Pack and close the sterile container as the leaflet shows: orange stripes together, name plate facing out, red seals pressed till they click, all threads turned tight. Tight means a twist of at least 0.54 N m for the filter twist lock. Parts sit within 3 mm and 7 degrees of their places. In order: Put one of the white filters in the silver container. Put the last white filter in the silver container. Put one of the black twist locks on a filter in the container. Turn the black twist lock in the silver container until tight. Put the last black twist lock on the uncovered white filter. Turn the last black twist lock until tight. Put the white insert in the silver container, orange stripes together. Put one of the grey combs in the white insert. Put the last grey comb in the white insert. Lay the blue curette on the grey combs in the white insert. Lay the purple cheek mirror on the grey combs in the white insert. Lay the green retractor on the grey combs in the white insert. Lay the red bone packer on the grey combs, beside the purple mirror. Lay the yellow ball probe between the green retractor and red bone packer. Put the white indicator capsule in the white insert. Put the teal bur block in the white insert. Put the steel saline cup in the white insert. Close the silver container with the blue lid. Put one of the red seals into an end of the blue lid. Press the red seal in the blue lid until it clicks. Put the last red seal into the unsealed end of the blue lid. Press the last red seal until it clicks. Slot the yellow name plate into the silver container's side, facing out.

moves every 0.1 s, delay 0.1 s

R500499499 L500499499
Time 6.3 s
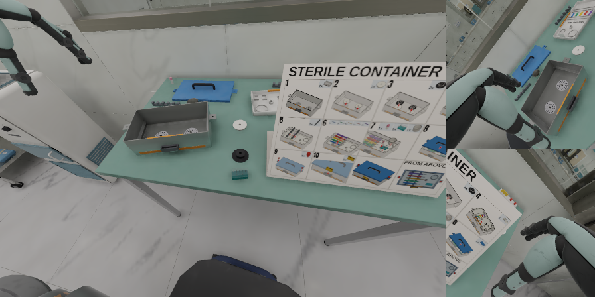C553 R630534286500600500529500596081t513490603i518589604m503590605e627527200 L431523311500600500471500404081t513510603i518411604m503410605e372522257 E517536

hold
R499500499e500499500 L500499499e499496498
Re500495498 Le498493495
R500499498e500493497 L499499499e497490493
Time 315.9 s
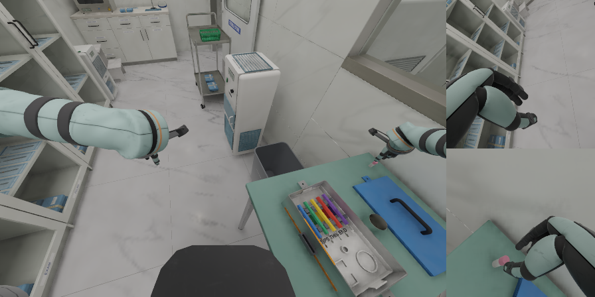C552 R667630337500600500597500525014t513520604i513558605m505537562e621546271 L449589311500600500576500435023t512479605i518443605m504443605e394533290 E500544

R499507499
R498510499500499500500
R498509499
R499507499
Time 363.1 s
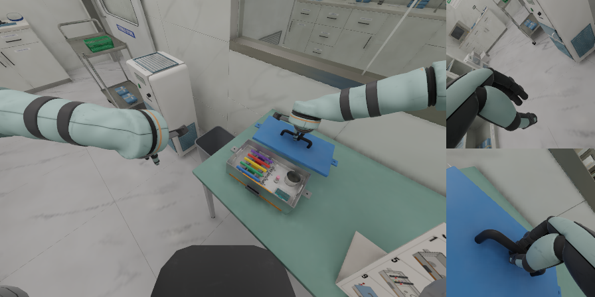C552 R570608346501600501574499568000t512534604i518542605m503543604e597519289 L449589311500600500576500435023t512479605i518443605m504443605e394533290 E500544

R468498472499499500500
R467498473499499500500
R467499473
R468501472499499501500t504511497m500498499
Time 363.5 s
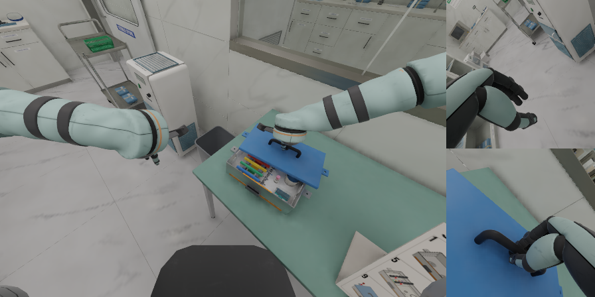C552 R555608335501600501572499569000t512534604i518542605m503543604e590516292 L449589311500600500576500435023t512479605i518443605m504443605e394533290 E500544

R470502474500498501500
R477505479
R484506486499499500500
R492504492
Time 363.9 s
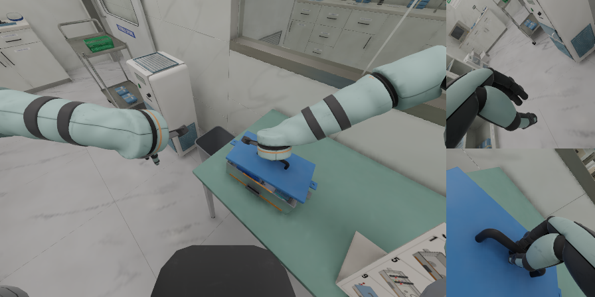C552 R544611325500600501571499571000t513534605i518542605m503542604e582517296 L449589311500600500576500435023t512479605i518443605m504443605e394533290 E500544

hold
hold
hold
hold
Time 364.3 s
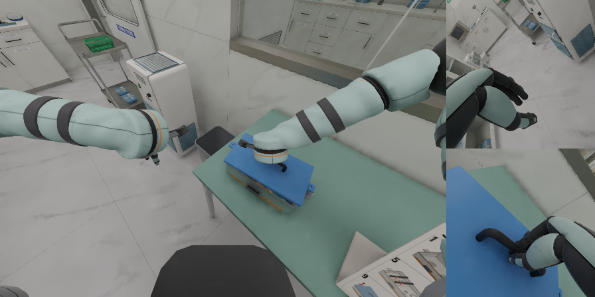C552 R542612324500600500571500571000t513534605i518542605m503542603e579518297 L449589311500600500576500435023t512479605i518443605m504443605e394533290 E500544

hold
R500498500
hold
hold
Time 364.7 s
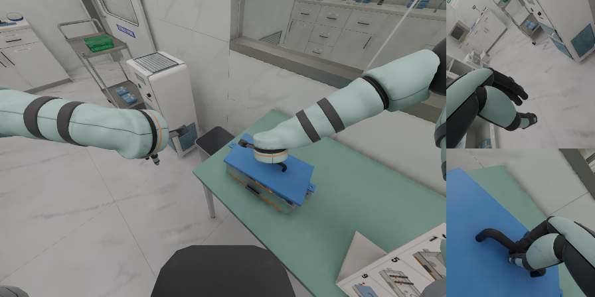C552 R542612324500600500571500571000t513534605i518543605m503542603e579518297 L449589311500600500576500435023t512479605i518443605m504443605e394533290 E500544

hold
R500498499500502499500
R500498498500503498500
R500498498500503498500
